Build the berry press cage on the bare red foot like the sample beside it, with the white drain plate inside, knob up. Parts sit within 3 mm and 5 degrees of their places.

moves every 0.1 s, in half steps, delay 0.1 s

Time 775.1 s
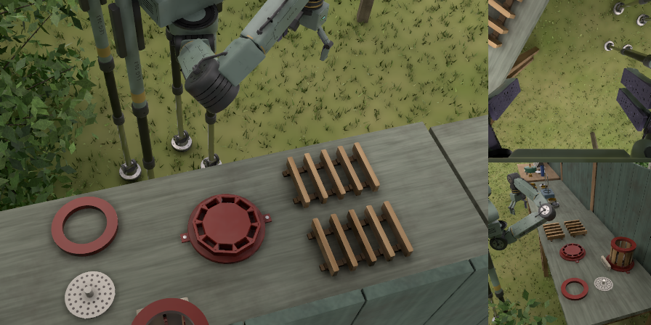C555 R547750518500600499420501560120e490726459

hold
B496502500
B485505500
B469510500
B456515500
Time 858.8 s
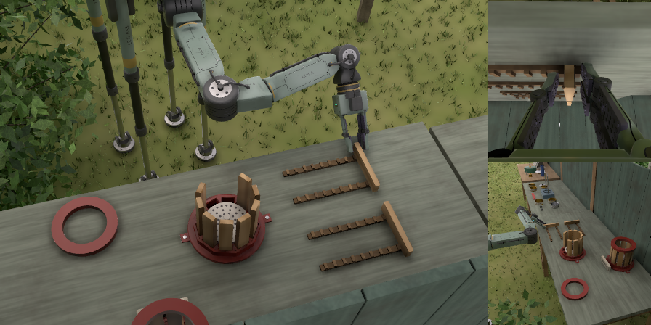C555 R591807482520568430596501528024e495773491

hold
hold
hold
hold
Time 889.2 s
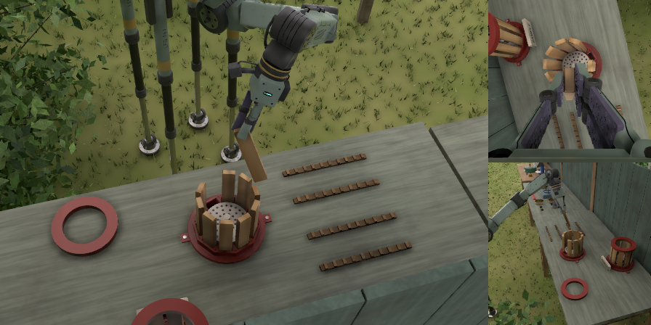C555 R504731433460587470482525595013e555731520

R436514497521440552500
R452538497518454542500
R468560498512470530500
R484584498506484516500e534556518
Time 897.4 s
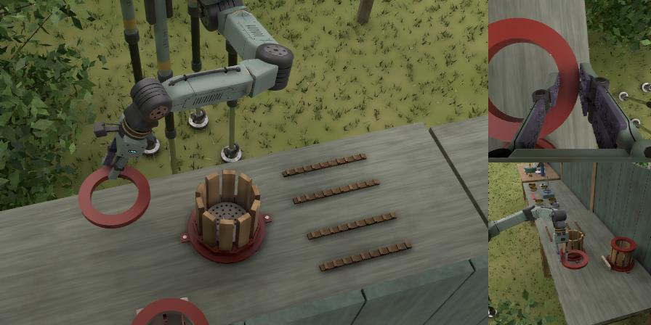C555 R435769434457590491480500598026e528743494

R628458501500482500500e577484551
R628478499500482500500
R626492499500482500500
R624504499500482500500
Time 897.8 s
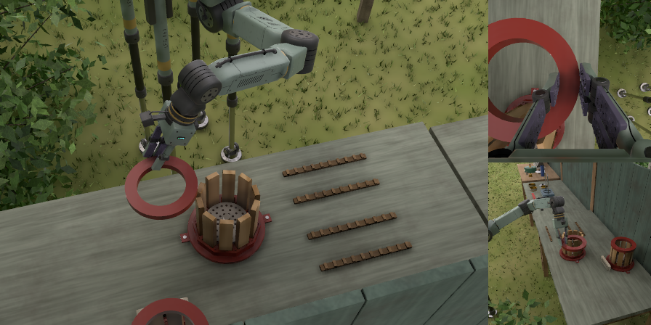C555 R462761434458590486467500594026e544740504

R618510501498484500500
R606514499498486500500e553514547
R584516499500488500500e540508542
R550516499e522508522
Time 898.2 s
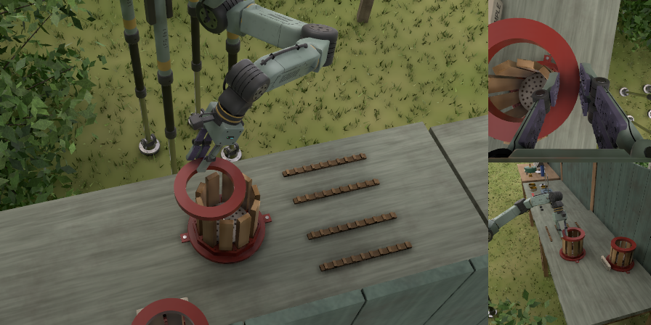C555 R488763433459589480455500589026e559744517

R526514500500496498500
hold
R502502500
hold
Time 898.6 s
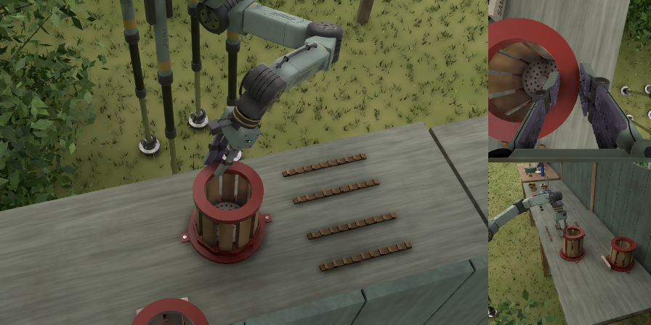C555 R493765433460589479453499588026e560745518

hold
R500498500498500500500
R500500500
R500504500
R500508500
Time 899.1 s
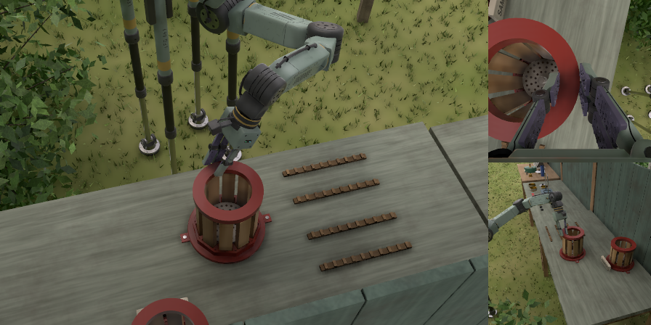C555 R493766433460589479453500588026e561746518

R500508500498502500500
R500510500
R500510500498500500500
R500512500
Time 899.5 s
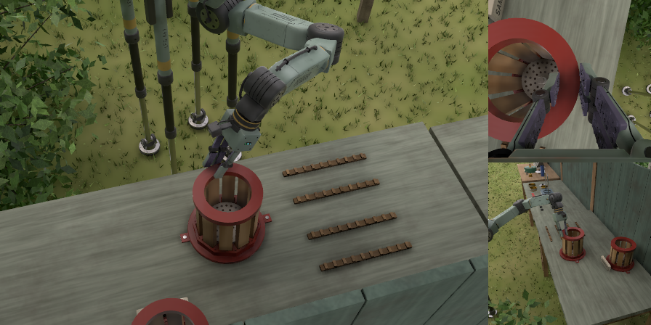C555 R493768433460589479454500589026e561747518

R500510500
R500510500
R502510500
R502510500
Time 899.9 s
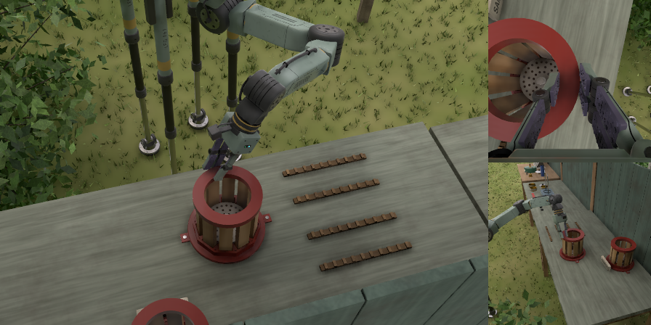C555 R493770433460589479453500588026e562748518

R500508500
hold
R500500502
hold
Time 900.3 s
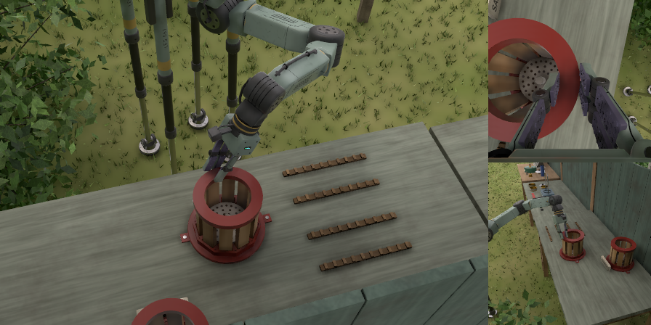C555 R493772433460589479453500588026e562749519

R500500500500500500524
R500502500
R500502500
hold
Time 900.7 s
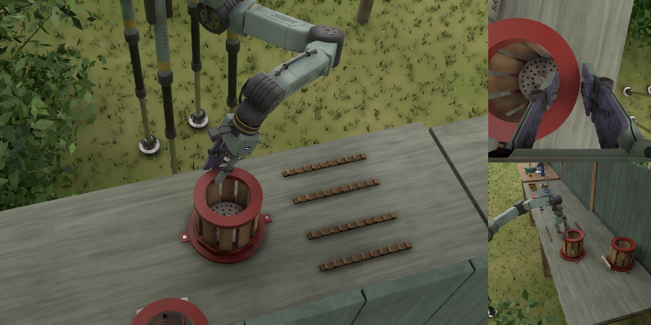C555 R493772433460589479453500588036e562750519

hold
hold
hold
R500488502
R500472508
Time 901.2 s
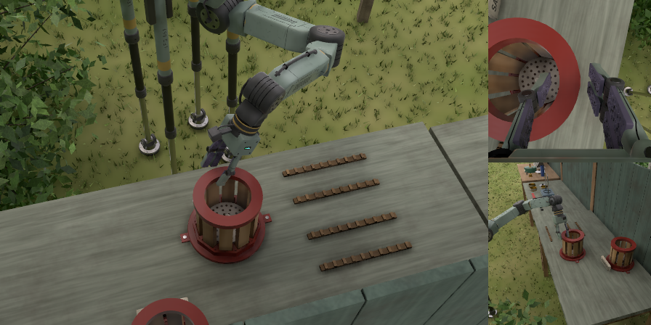C555 R493772433460589479453500588050e562750519

R500458526
R501452548e514472530
R499446572e522468544
R497446592e529472556
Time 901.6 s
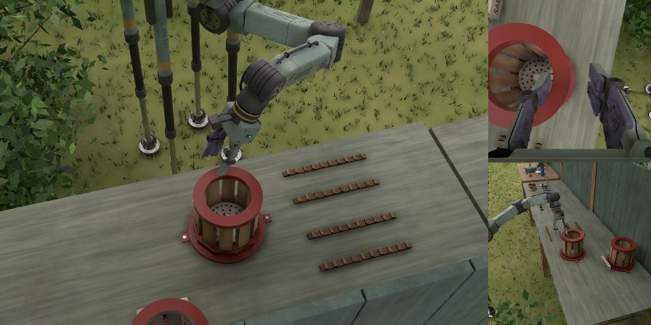C555 R493763440460589478453500588050e565744524

R499450592
R499454580
R499462556
R498470532
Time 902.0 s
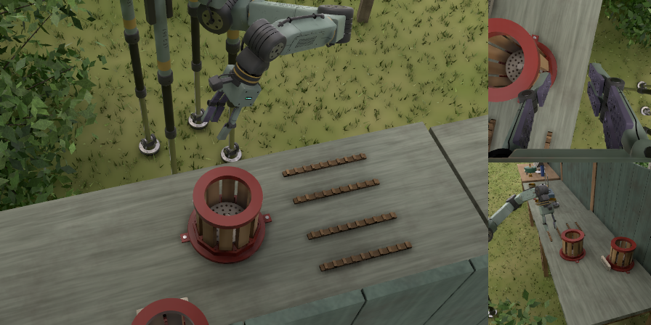C555 R493754456460589478453501588050e568741532

R500482514
R500492504
hold
hold
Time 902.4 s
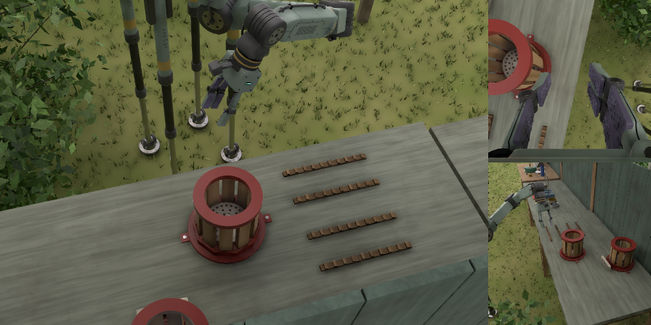C555 R493749461460589478453500588050e569739534

hold
hold
hold
hold
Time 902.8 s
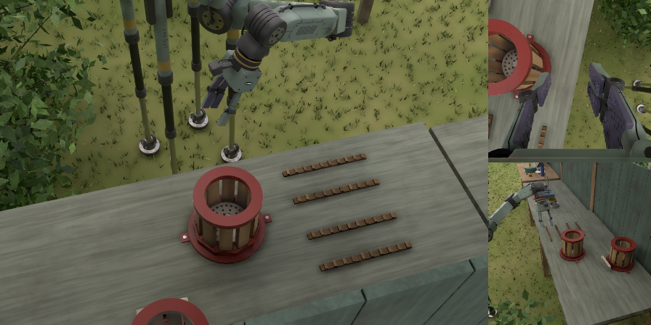C555 R493749461460589479453500588050e569739534

hold
hold
hold
hold
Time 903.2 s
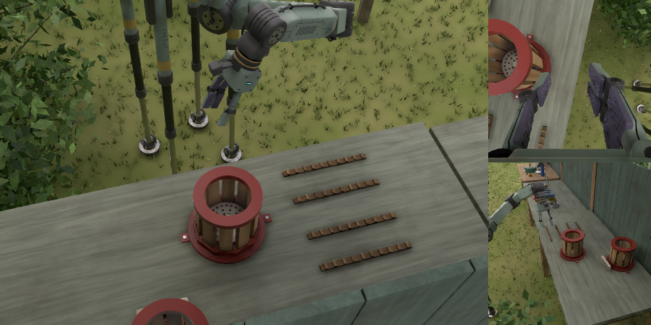C555 R493749461460589479453500588050e569739534

done
